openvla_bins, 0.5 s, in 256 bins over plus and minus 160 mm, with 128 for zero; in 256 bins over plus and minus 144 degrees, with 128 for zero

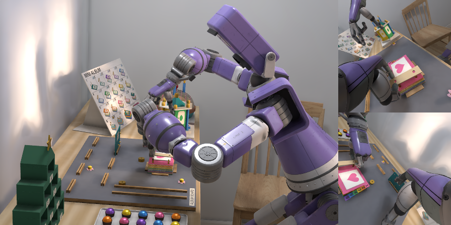R -42 4 2048, -6 96 29, -93 6 -37, 96, tips 15 -13 123, 24 106 124, 7 106 125, -10 40 66. L -59 155 1869, -1 96 28, -6 28 -96, 8, tips 18 -32 106, 17 -65 108, 7 -45 62, -10 -43 56. Base. Camera 763, 6 -96 -28

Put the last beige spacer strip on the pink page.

128 128 128 128 128 128 255 128 128 128 128 128 128 128 128 128 128 128 128 126 134 128 127 126 128 0 128 128 128 128 128 128 128 128 128 128 128 128 128 128 128
